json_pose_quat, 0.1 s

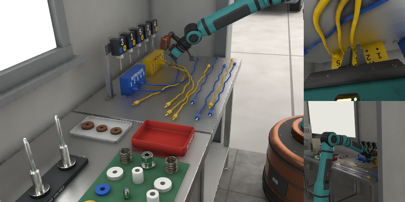R 826 264 834, 63 10 -77, -16 99 0, 13. Camera 93 1573 1349, 49 -76 -44, -85 -52 -6
{"arm": {"position": [0.826, 0.264, 0.834], "rotation": [0.339, -0.076, 0.937, 0.026], "gripper": 0.013}}

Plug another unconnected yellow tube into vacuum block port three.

{"arm": {"position": [0.828, 0.265, 0.834], "rotation": [0.346, -0.075, 0.935, 0.026], "gripper": 0.000}}
